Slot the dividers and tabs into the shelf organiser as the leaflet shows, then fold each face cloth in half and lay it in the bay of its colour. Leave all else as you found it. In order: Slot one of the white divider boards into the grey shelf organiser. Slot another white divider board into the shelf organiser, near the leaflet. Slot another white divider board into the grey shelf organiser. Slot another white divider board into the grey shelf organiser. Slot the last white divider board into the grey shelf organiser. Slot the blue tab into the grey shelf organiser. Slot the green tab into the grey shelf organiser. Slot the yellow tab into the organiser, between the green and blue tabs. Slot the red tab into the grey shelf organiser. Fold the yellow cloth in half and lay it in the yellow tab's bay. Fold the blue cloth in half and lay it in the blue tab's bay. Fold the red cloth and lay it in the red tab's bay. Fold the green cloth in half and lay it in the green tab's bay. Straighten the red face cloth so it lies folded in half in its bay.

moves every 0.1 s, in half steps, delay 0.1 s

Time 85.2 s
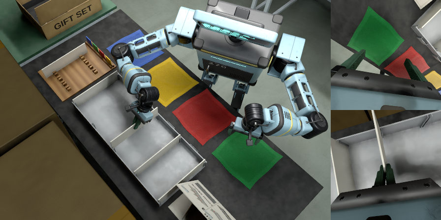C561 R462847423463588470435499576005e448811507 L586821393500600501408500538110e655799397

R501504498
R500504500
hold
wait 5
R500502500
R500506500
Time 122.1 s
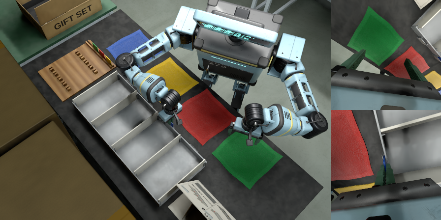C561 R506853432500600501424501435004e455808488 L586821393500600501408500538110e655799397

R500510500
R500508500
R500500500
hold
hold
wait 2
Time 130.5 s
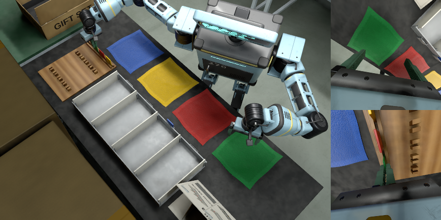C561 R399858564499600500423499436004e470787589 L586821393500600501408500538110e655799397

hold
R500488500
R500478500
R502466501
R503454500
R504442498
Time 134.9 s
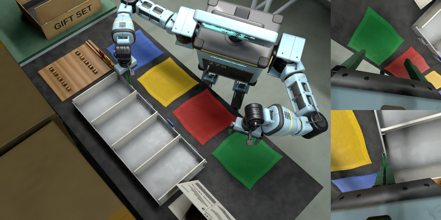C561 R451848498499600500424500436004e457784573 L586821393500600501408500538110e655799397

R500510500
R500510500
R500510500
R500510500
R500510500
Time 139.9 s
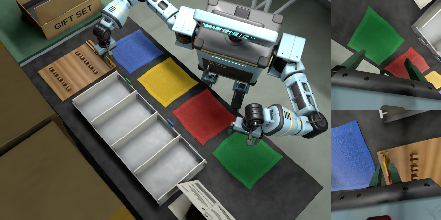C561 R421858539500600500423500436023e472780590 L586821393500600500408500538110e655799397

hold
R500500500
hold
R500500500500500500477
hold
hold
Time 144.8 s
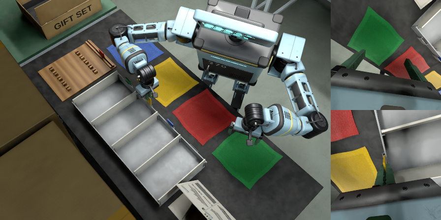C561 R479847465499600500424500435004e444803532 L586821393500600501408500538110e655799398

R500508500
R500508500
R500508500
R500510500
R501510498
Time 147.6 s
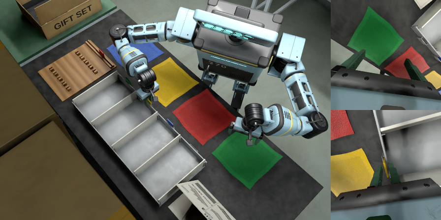C561 R479855465499600500424500435020e444805532 L586821393500600501408500538110e655799398

R500500500
hold
hold
R500492500
R500482500
R500472500
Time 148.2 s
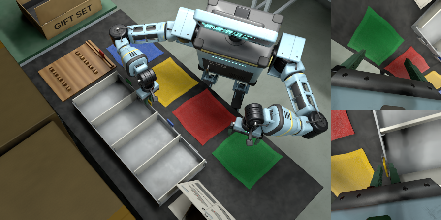C561 R479853465499600500424499435020e444804532 L586821393500600501408500538110e655799398

R499468502501500498503
R495464506
R489462517
R479472537
R467484555502500501500
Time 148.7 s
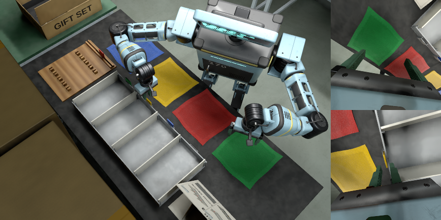C561 R476844469500600500424500435023e444800537 L586821392500600501408500538110e655799398

R454492568
R446496572
R442498571
R440500573
R440500573e544452586
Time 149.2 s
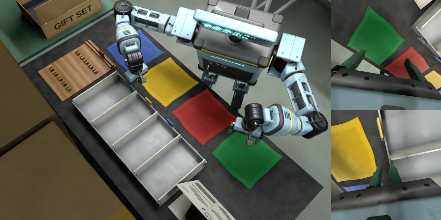C561 R462843488500600501424500435023e452786563 L586821393500600501408500538110e655799398

R440500573e547458576
R439500571e548464566
R439500571e547468557
R442498571e544474550
R442498571
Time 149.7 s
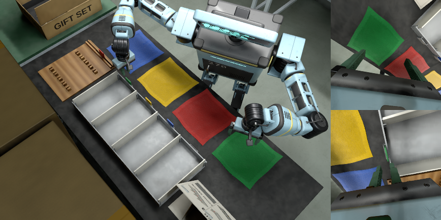C561 R446843508500600500424500436023e464776581 L586821393500600501408500538110e655799398

R440500573
R440500573
R440500573
R442500571500500500500e522500520
R442500571e518506516
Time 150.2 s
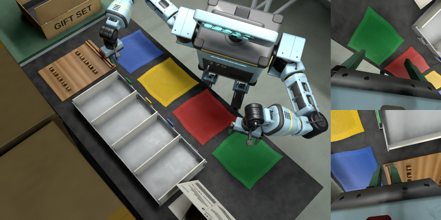C561 R430843528500600499423500436023e473773588 L586821393500600501408500538110e655799398

R440500570
R440504570
R441508568500500500500
R448514563
R456522552
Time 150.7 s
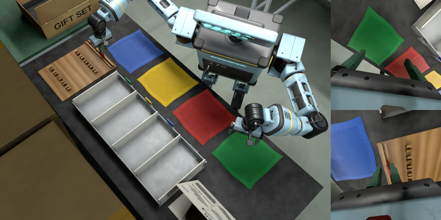C561 R414845547500600499424499436023e475774590 L586821393500600501408500538110e655799397

R472534532
R487542513
R496542505
R499538502e491516498
R500530500
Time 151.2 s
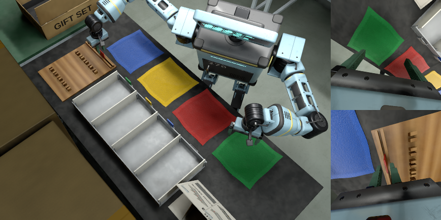C561 R410856551500600499424500436023e472777589 L586821393500600501408500538110e655799398

R500520500
R501510498
hold
R500500500
hold
R500500500501500498477
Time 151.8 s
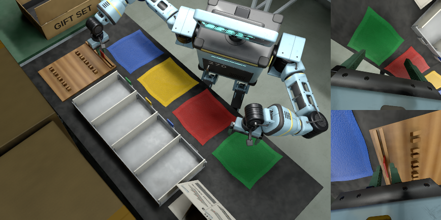C561 R410858551500600499423499436023e472778589 L586821393500600501408500538110e656799398

hold
hold
hold
hold
hold
R500490500
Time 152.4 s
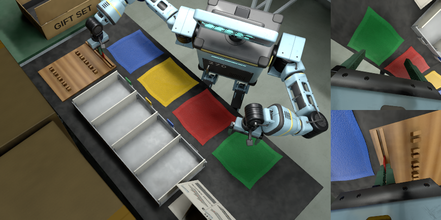C561 R410858551500600500423500436004e471778589 L586821393500600500408500538110e656798398

R500478500
R500464500
R502454501
R503442500
R505432497
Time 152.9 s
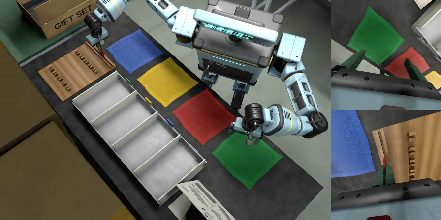C561 R411848551500600500423500436004e474775590 L586821393500600501408500538110e655798398

R511426489
R520430480
R538456458
R554484438
R561498429e500500500
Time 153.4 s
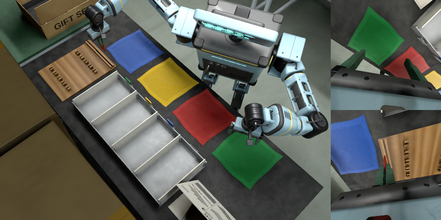C561 R419834542500600500424500435004e476771591 L586821393500600500408500538110e655798398

R562500427
R561500426
R564502425
R564502425
R562500424499500502500
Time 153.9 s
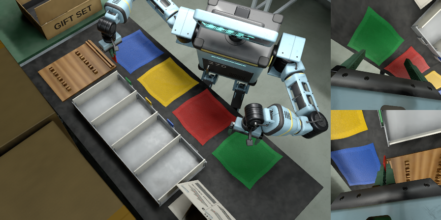C561 R436834522500600500424501436004e473770587 L586821393500600501408500538110e655799398

R562500424
R564502425498500499500e460520466
R564502425e455526460
R561500426e450532448
R561500426
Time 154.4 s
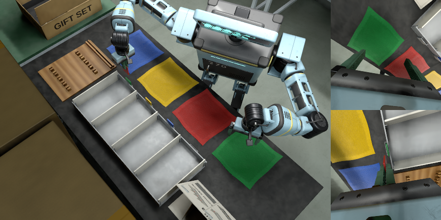C561 R453834501500600500424500435004e461776577 L586821393500600501408500538110e655799398

R562500424
R564502425498502499500
R564500425
R564500425
R562500424
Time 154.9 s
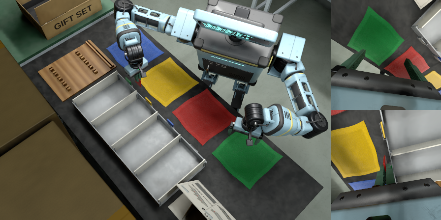C561 R470834481500600500423500436004e447792552 L586821393500600500408500538110e655799398

R562500424
R564500425498500499500e490558377
R564500425e500530380
R565500424e505504387
R565500424e511486392
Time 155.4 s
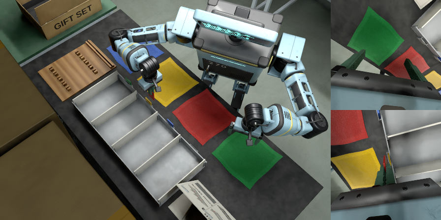C561 R487834460501600500423501436004e445804519 L586821393500600501408500538110e655799398

R564500425e515472403
R565500427e521466405
R565498427e529472405
R565500427500498500500e535474410
R562500427e542478414
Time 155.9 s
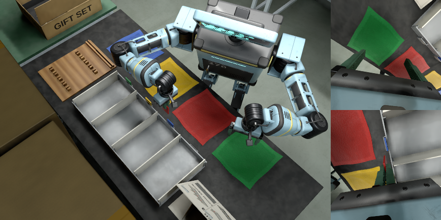C561 R504834440500600501424501436004e452796492 L586821393500600501408500538110e655799397

R564500425e547488417
R562502427
R564500425
R564500425498500499500
R561506429
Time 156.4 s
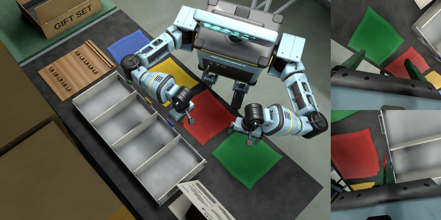C561 R521834419500600501424501435004e467794470 L586821393500600501408500538110e655799398

R556516429
R546526435
R536530442
R526532454
R519532466
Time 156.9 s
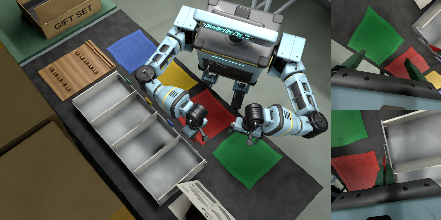C561 R532840402500600500424500435004e482797458 L586821393500600501408500538110e655799398

R510526480
R505520491
R501512496
hold
R500500500
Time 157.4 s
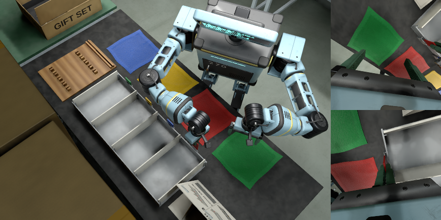C561 R534845399500600500424500435004e484799456 L586821393500600500408500538110e655799398

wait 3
R498502499
hold
R497504498
R497506498502500501500
R496508499
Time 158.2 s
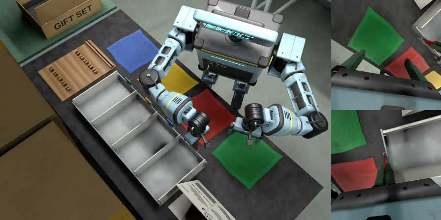C561 R533846399500600500424500435004e485800456 L586821393500600501408500538110e655799398

R498508499
R500510500e496496502
R500510500e496496502
R500508500e499502502
R500508500
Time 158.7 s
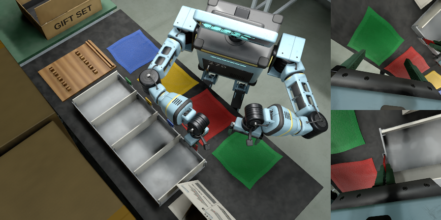C561 R533848399500600500424500435004e484800456 L586821393500600500408500538110e655799397

R500510500
R500510500
R500508500
R500508500
R500510500
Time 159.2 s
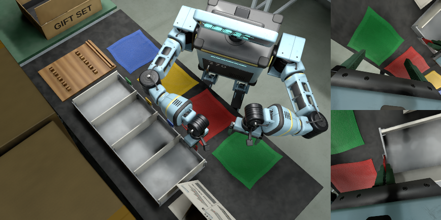C561 R533850399500600500424500435004e484801456 L586821393500600501408500538110e655799398

R500510500
R500510500
R500510500
R500510500
R500508500
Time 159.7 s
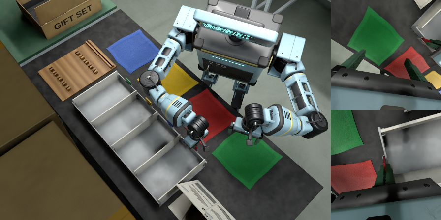C561 R533853398500600501424500435004e484802457 L586821393500600501408500538110e655799398

R500508500
R500508500
R500508500
R500508500
R500508500
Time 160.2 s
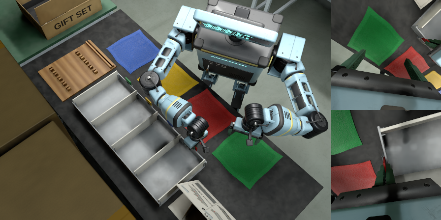C561 R533855398500600501424500435004e485803457 L586821393500600500408500538110e655799398

R500512500
R500500500
hold
hold
hold
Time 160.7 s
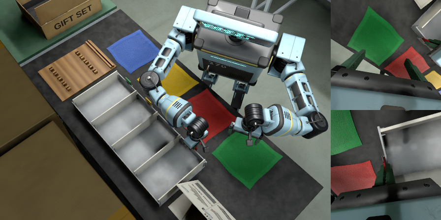C561 R533855398500600501424500435004e485804457 L586821393500600501408500538110e655799398

hold
hold
R500500500500500500518
hold
hold
hold
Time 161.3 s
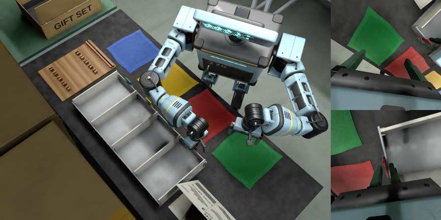C561 R533855399500600500424500435022e485804457 L586821393500600501408500538110e655799398

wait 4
R500490500 L496500505499500502500
R500480500 L494502511496502502496e503488500
R500466500 L490502515496504502500e506484499
R498458499 L490502520495502503496e503484500
R496456499500504500500 L485504526492504504500e503482500
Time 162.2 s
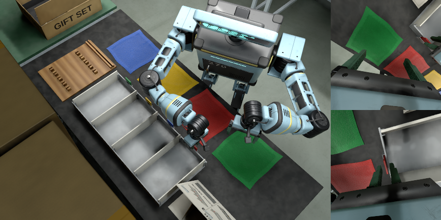C561 R533848398500600500424500435022e484800456 L584822396498600497408500540102e656796397

R492458497498510499505 L481506531491506505496e500476500
R488468496497520498500 L478506534491506505500e500472500
R485480493496526499504 L479506537488506506495e497468500
R482484491494528498500 L478504538488506506500e493470499
R482484491494528498503 L478504538489506507496e487472500
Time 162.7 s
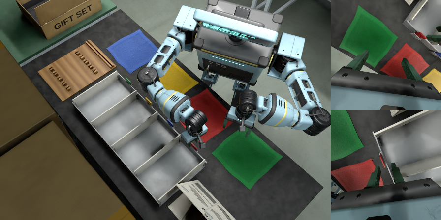C561 R530840397501600497413499451031e482797458 L579823405493599487410500545093e655788397

R482484491495528496500 L476506537489506507500e483480499
R482484491495528496504 L476506537488506506496
R481484492494528498500 L476506537488506506500
R481484492494528498503 L474506533491504505496
R482486494496528499500 L468506528493504505500
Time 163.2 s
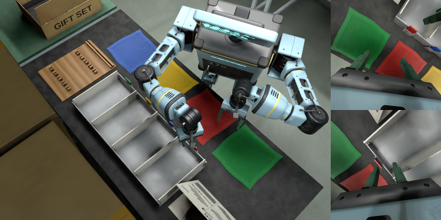C561 R524836395502600491403500475041e479795460 L572825415487596477413500549081e648785397

R484490495496528499500 L463508524495504503496
R486494499496526499500 L461508520496502502500
R486496502496528499504 L460508519496502502496
R488496503496528502500e491492508 L458510521498504503500
R488498503496528502500e492490507 L458510521496504505497
